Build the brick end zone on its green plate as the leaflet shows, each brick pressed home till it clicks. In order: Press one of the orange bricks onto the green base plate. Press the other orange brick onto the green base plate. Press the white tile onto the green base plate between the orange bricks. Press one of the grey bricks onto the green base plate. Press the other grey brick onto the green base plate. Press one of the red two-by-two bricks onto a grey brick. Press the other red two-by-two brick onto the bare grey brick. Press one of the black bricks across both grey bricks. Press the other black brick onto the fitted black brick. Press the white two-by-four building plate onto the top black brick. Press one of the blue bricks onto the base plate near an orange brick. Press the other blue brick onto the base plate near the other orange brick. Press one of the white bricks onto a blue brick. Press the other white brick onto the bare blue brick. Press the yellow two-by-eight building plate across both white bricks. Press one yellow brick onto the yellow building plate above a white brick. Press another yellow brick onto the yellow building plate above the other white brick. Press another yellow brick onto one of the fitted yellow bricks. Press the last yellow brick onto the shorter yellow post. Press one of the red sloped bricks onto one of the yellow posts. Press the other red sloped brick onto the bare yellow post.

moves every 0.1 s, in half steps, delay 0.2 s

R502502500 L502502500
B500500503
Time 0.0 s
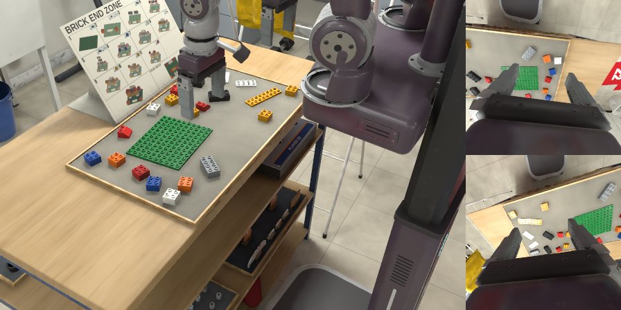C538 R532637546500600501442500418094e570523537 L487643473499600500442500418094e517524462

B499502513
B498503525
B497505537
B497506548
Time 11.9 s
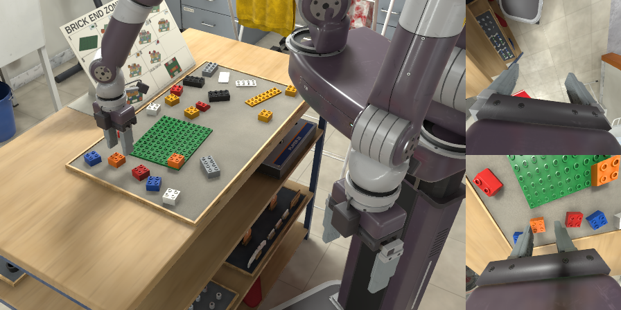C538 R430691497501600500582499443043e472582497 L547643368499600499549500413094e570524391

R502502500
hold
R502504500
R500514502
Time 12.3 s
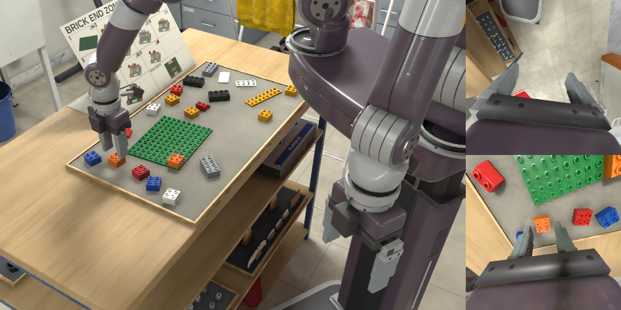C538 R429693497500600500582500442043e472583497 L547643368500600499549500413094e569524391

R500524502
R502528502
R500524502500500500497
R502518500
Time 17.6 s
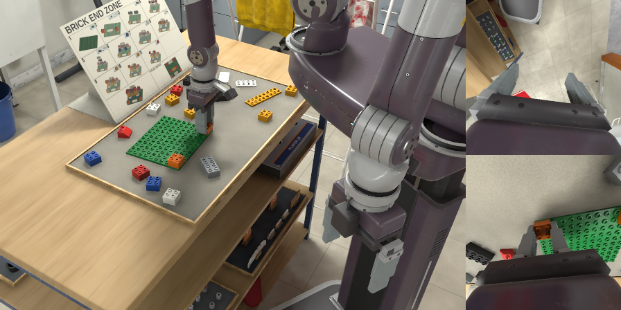C538 R484698531499600500458500409030e488573529 L547643368500600499549500413094e569524390

hold
hold
hold
hold
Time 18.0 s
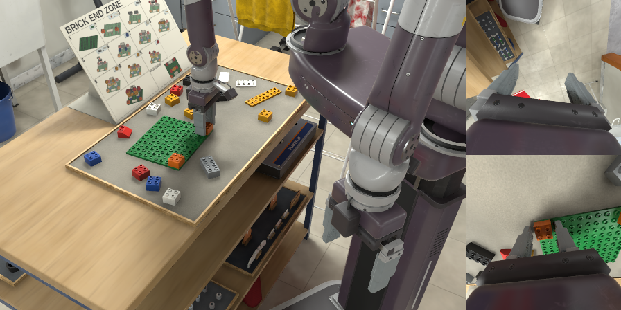C538 R484698531500600500458500409046e488573529 L547642368499600499549500413094e569524390

hold
R500474504500502500495
R503450514500506500500e507450511 Le502500500
R511454549500518500500
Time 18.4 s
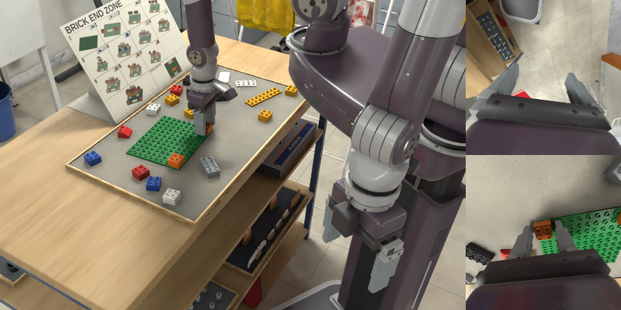C538 R484698531501600500458500409046e488573529 L547643368500600499549500413094e569523390

R516470587500532500500
R519482606500544500500
R520490610500552500500
R520496612500558500500
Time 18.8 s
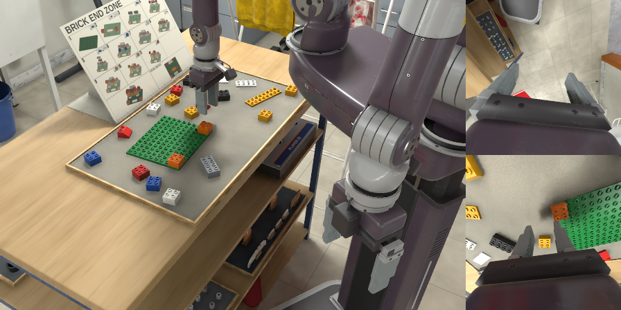C538 R486688544500600500443500418041e493564536 L547643368500600500549500413094e569524390

R520500612500562500500
R520504612500562498500
R520508612502562498500
R520512612502560498500
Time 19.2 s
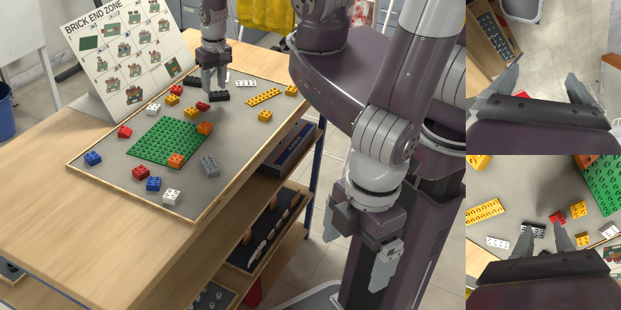C538 R490687569500600499413499450041e503565551 L547642368499600500549500413094e569524390

R520514610502556500500
R519516602502546500500
R518520587502536500500
R514526563502524500500
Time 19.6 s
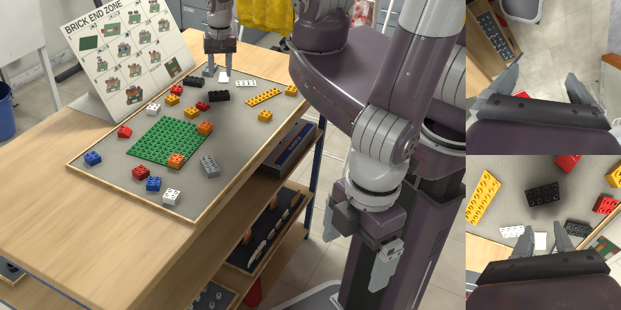C538 R494690593500600499400500491041e510572562 L547642368499600500549500413094e569524390

R509526541502514500500
R505518520
hold
hold
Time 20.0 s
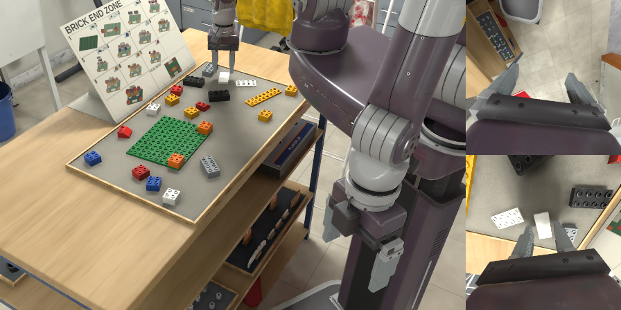C538 R496694605500600499400500507041e514583568 L547642368499600499549500413094e569524390

hold
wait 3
R500500498
hold
hold
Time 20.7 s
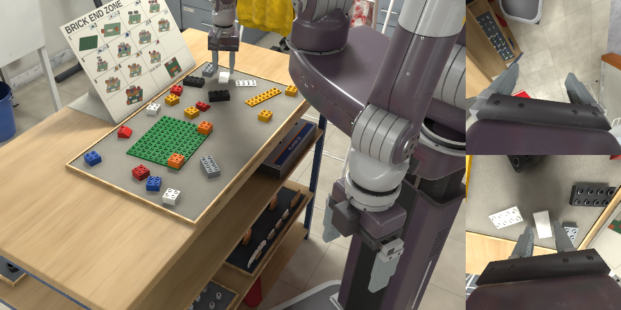C538 R496694605500600499400500507041e514583568 L547642368499600499549500413094e569524390

hold
R502512498
R502522498500502500500
R502526498
R502524498
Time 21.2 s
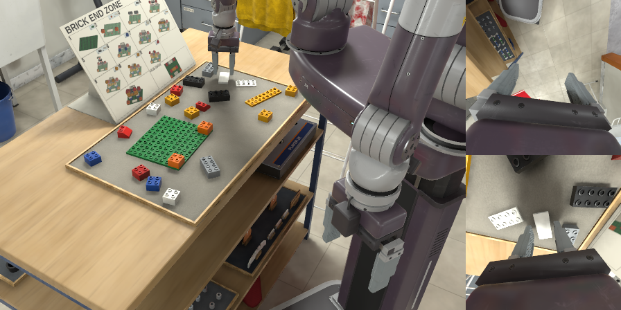C538 R496696605500600499400500507041e514584568 L547642368499600499549500413094e569524390

R500516498
R500506500502500500500
hold
hold
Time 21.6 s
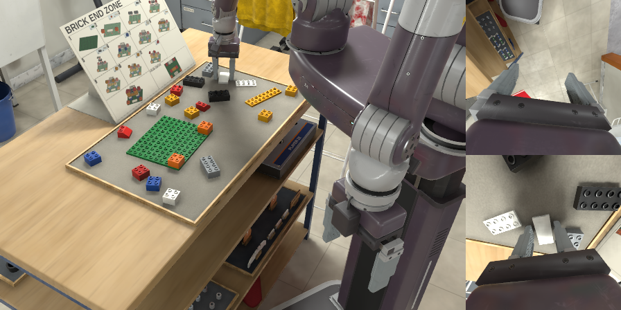C538 R496700605500600499400500508041e514588568 L547642368499600499549500413094e569524390

hold
R500504500
R500508500
R500510498
R502510498
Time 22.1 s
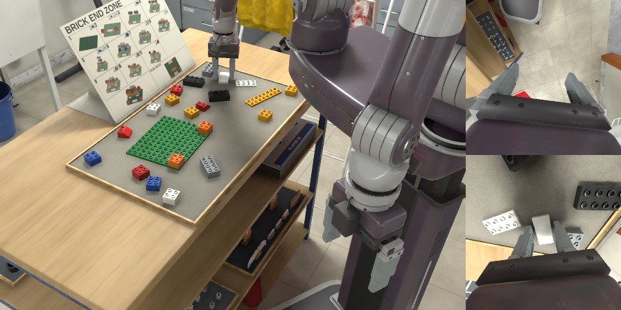C538 R496701605500600500400500508041e514588568 L547642368499600499549500413094e569524390

R502510498
R500500498
hold
hold
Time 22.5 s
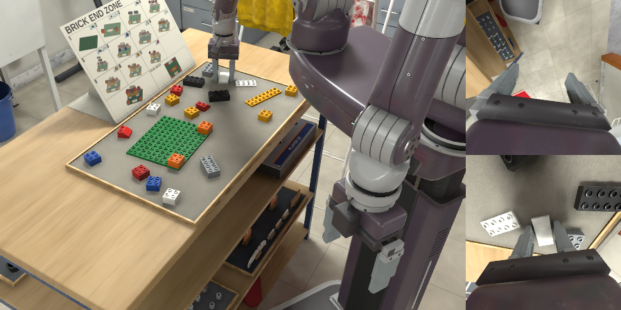C538 R496701605500600500400500508041e514589568 L547643368499600499549500413094e569524390

R502502500
hold
hold
R500498498500500500497
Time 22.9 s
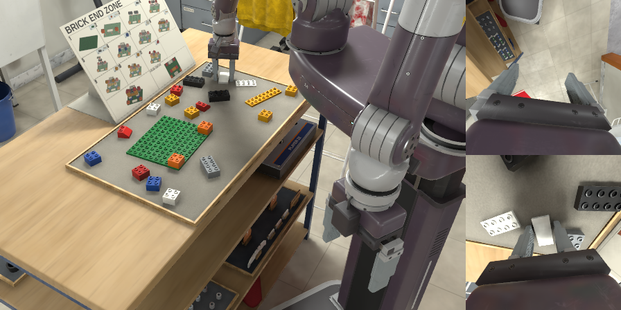C538 R496701605500600500400500508041e514589568 L547642368499600499549500413094e569524390

R500494498
R502496498500500500497
hold
R500500500500500500497
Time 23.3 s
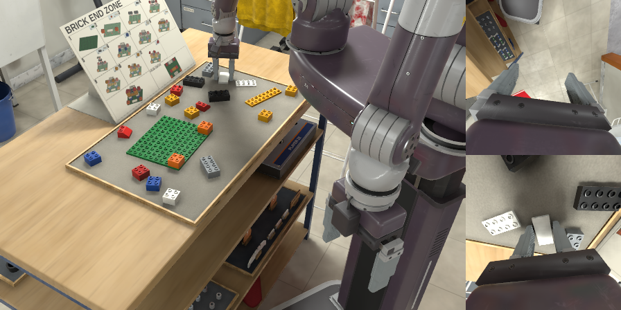C538 R496700605500600500400500508035e514588568 L547642368499600499549500413094e569524390

hold
R500502500500500500497
hold
hold
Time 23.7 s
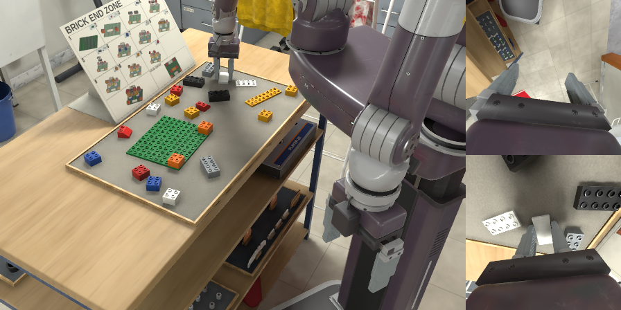C538 R496700605500600500400500508031e514588568 L547642368499600499549500413094e569524390

R499478488500500500490
R494458470500502500490
R486460437500506500490
R479474406500508500500
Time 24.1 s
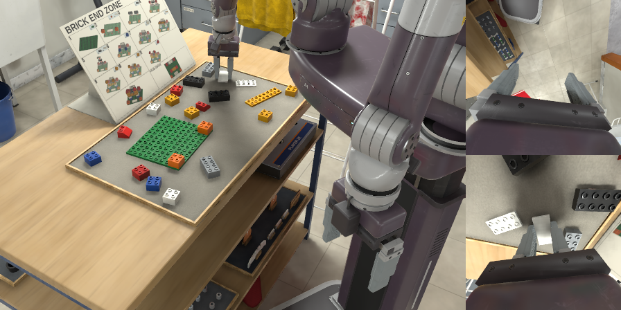C538 R496697604500600500400500508031e514586568 L547642368500600499549500413094e569524390

R476482392500510498500
R476488390498512498500
R476492390498512500500
R476494388498514500500
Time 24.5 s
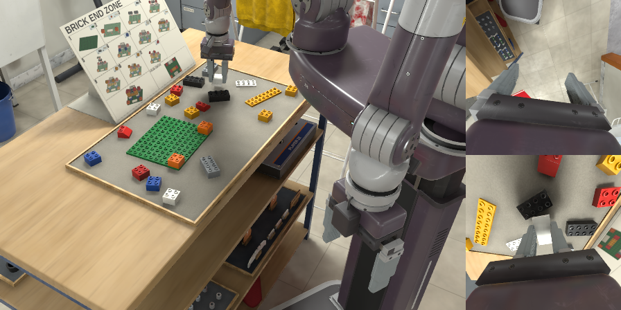C538 R491691583500600501401500515031e508573560 L547643368500600499549500413094e569524390

R476496388498514500500
R476500388498514500500
R476502390498514502500
R474502390498514502500
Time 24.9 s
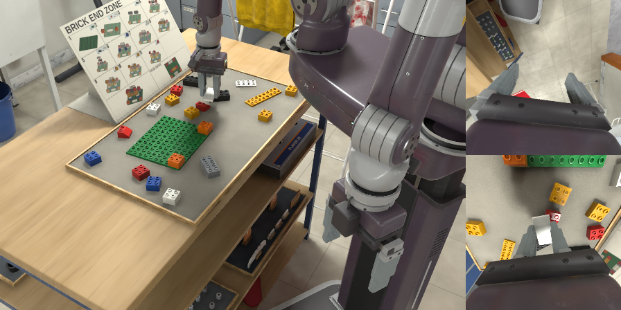C538 R486690559501600501403500525031e499567548 L547642368500600499549500413094e569524390

R476502390500514500500
R474502392500514498500
R472502392500512500500
R471504396498510500500
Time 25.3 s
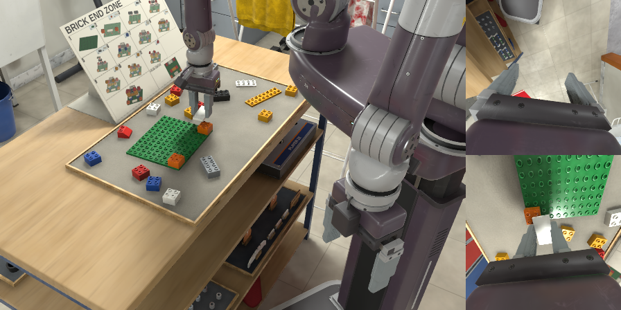C538 R481691534500600501406500535031e488565533 L547642368500600499549500413094e569524390

R478516416498508500500
R482530443
R488530469498502502500
R493522485
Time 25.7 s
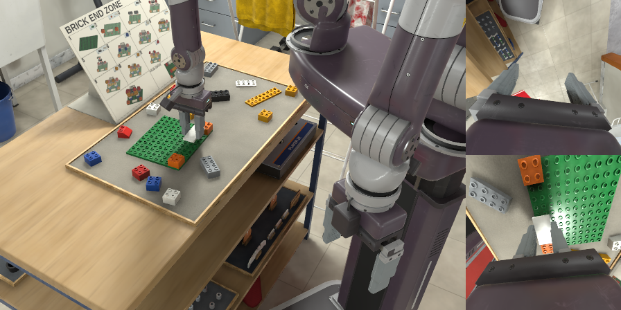C538 R476693514501600501409500542031e482567514 L547643367500600499549500413094e569524390

R496512494
R500504498
hold
hold
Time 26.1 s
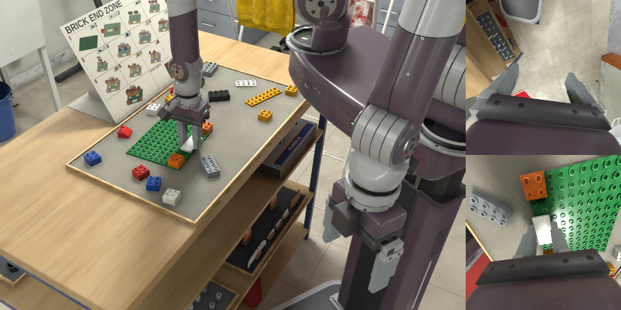C538 R475697511500600500409500542031e483572509 L547643368500600499549500413094e569524390

hold
hold
hold
R502502502
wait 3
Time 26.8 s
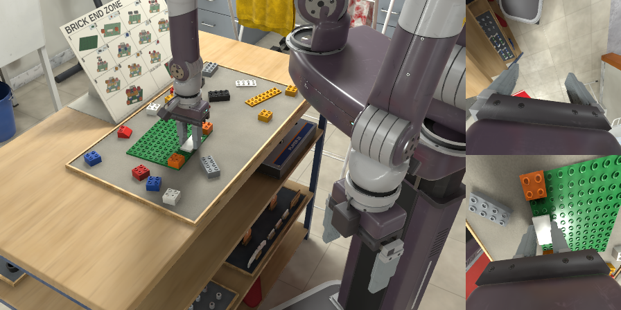C538 R475697511500600500409500542031e484572510 L547643368500600499549500413094e569524390

R500504500
R500506500
R502508502
R502510504
R502512502
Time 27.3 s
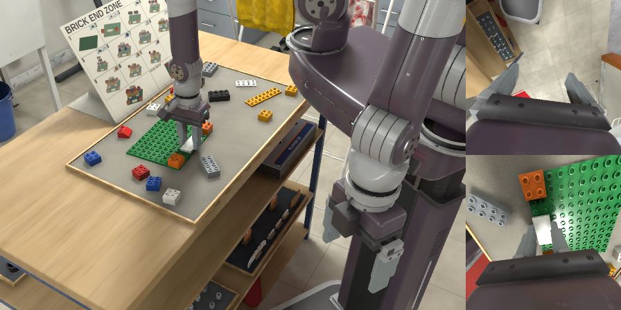C538 R475698511500600500409500542031e484573510 L547643368500600499549500413094e569524390

R502514502
hold
hold
hold
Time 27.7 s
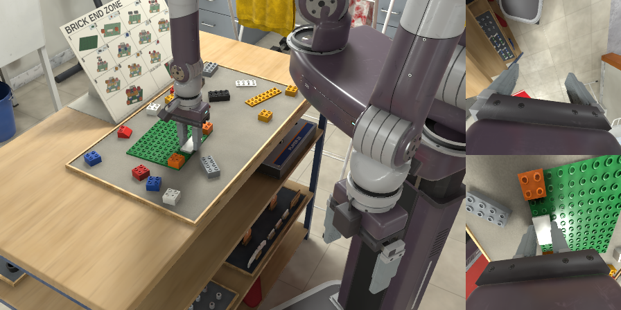C538 R475699511500600500409500542031e484574510 L547643367499600500549500413094e569524390

R502516502
hold
R502518502
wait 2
R502516502
hold
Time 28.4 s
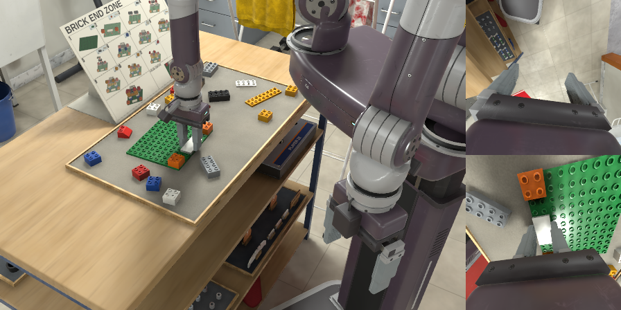C538 R475699511499600500409500542031e484574510 L547643367499600500549500413094e569524390

R502518502
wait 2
R502510502
R502504502
R502502502
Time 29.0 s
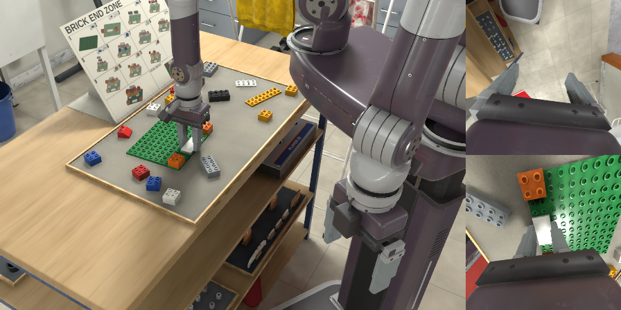C538 R475699511499600500409499542031e484574510 L547643367499600500549500413094e569524390

R502502502500500498510
R504502500500502498508
hold
hold
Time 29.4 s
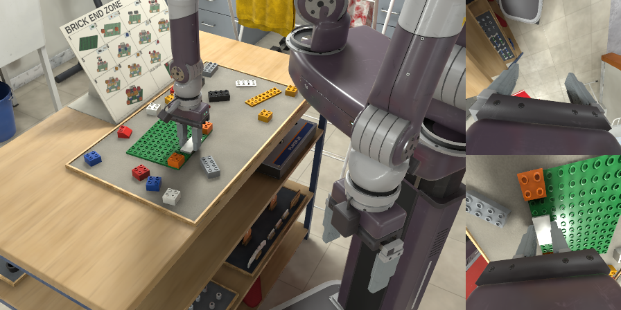C538 R474699512499600500409499542031e484574510 L547642368499600499549500413094e569524390

hold
hold
R502500500
R504494502
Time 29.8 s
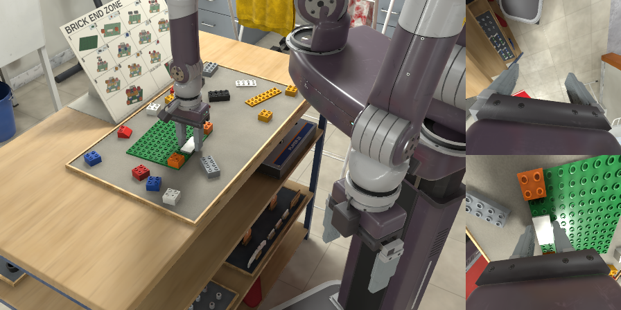C538 R475699512500600500409500542039e484574510 L547642368499600499549500413094e569524390

R504490504
R504492502
hold
hold
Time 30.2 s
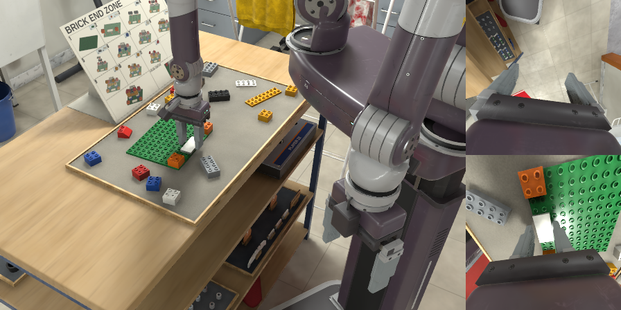C538 R475698512500600500410500543039e483572510 L547642368500600499549500413094e569524390

R500502500500500500474
hold
hold
hold
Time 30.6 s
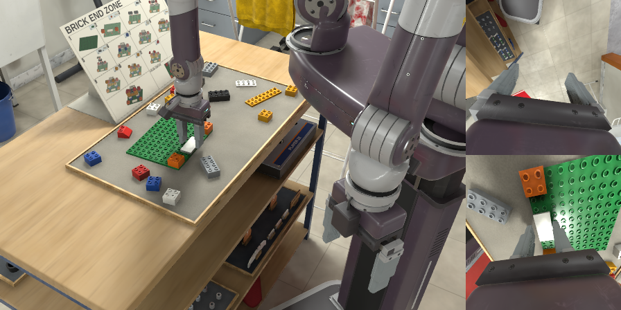C538 R475697512500600500410500543013e483572511 L547642368500600499549500413094e569524390

hold
R500506500
R500512500
R502514500
R502514500
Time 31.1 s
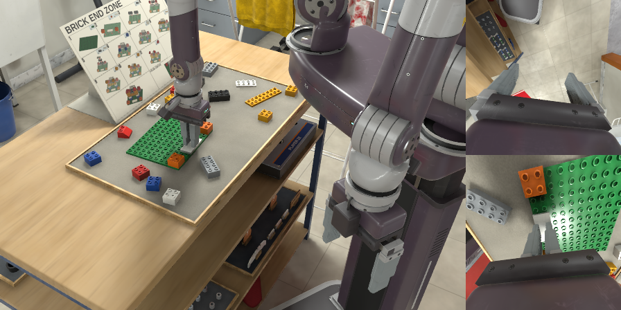C538 R475698512500600500410500543013e483572511 L547642368499600499549500413094e569524390

R502522500
R502528500
R502530500
R502528500
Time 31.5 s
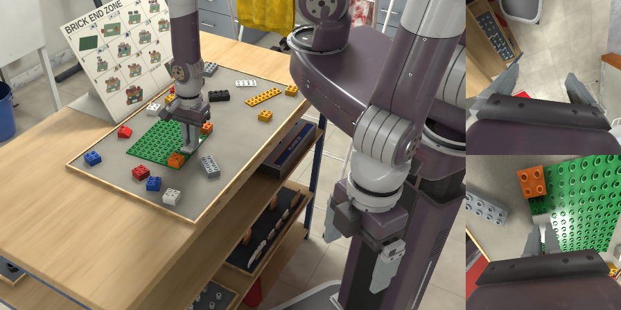C538 R475699512499600500410499543013e483574511 L548643368499600500549500413094e569524390

R502518500
R502508500
hold
R502506500
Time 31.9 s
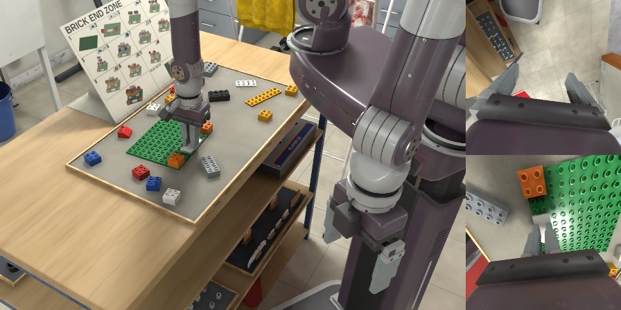C538 R475699512500600500410500543013e484574511 L547643368499600500549500413094e569524390

hold
hold
R509486493500492500500
R515468481500482500531
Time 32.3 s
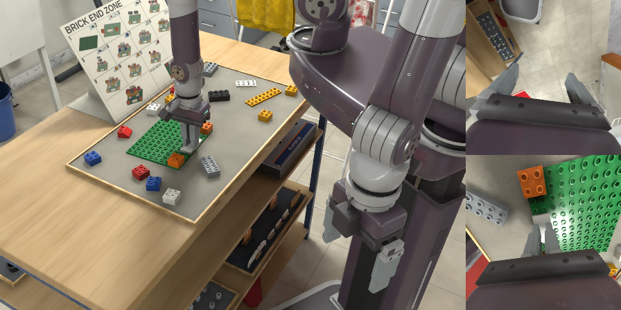C538 R475699512500600500410500543013e484573511 L547642368499600499549500413094e569524390

R523466463500464500500
R532476448500446500500
R534488446500438498500
R532496450498438498500
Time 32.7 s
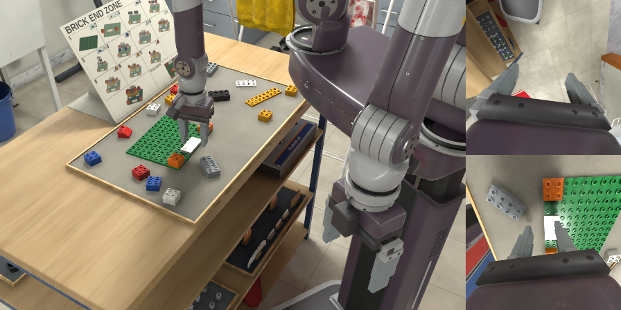C538 R479693506500600500403499523044e487568506 L547642368500600499549500413094e569524390

R529500454498442498500
R527504456498448500500
R523512463498462500500
R516516473500476500500
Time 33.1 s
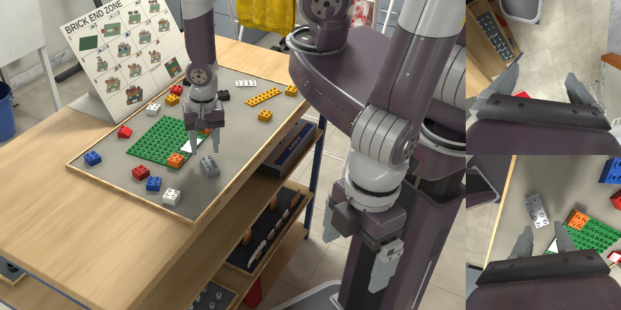C538 R486691495500600500402500478044e492566496 L547642368500600499549500413094e569524390

R507512484500488500500
hold
hold
hold
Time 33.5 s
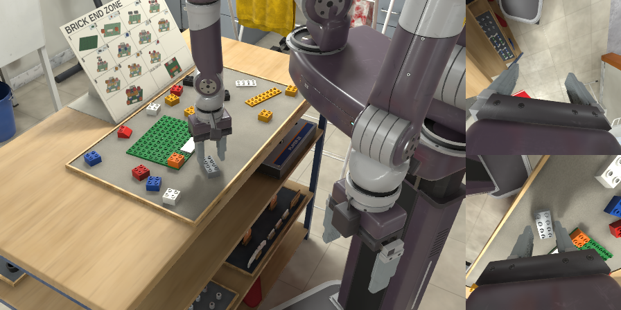C538 R489694490500600500407500462044e495568491 L547643368500600499549500413094e569524390

hold
hold
hold
hold
R500502500
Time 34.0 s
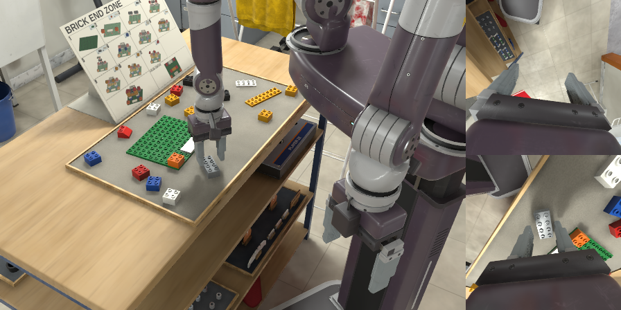C538 R489694490500600500407500463044e496568491 L547643368499600499549500413094e569524390

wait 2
R498510500500498500500
R498520500
R500526502e508524503 Le498500500
R500524502500500500497e510524503
R500516500e506516500 Le502502502
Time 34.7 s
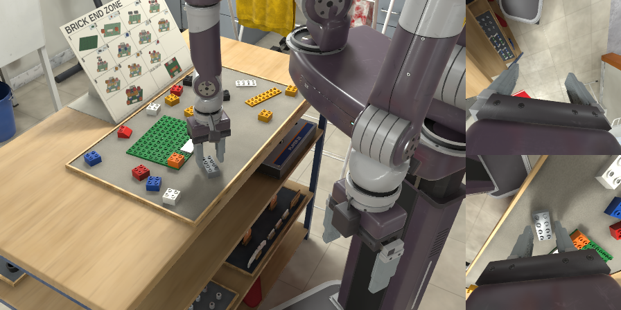C538 R488697490500600500408500462044e496572491 L547642368499600499549500413094e569524390

R502510500500500500497
hold
R500502500500500500497
hold
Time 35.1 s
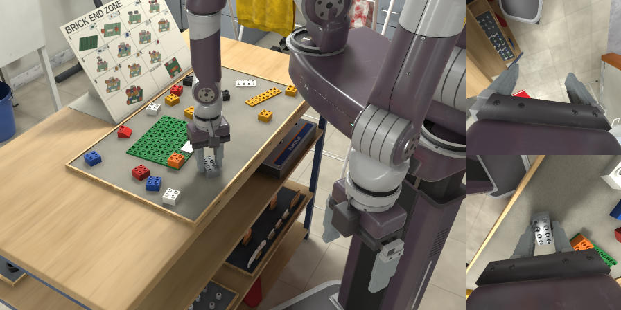C538 R488700490501600500408500462037e496574491 L547642368499600499549500413094e569524390

R502502500500500500497
hold
R500502500500500502497
hold
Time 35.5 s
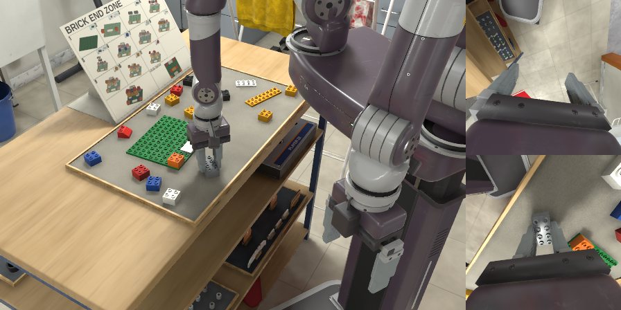C538 R488700490501600500408501462031e496574491 L547643368499600499549500413094e569524390

R500502500500500500500
hold
hold
R493478510500504500490
